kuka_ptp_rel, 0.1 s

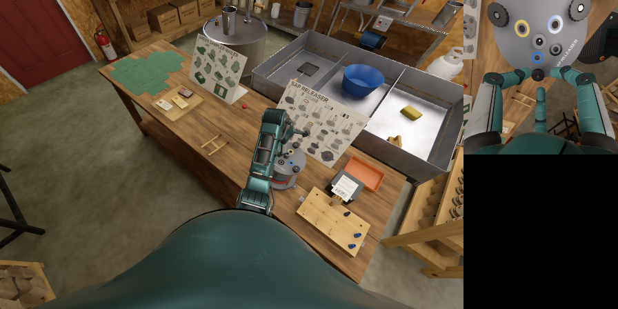R joints 15 29 90 -17 -81 -157, 563 -168 239, 2 -2 -100, -75 67 -2, 38, tips 0 -27 152, 24 14 152, -24 14 152. Torso joints 819. Base. Head 1 57. Camera 100 2 900, 54 1 -84, 3 -100 0

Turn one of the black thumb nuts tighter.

PTP_REL {A1 0.07, A2 -0.04, A3 -1.20, A4 2.18, A5 1.46, A6 -2.82}
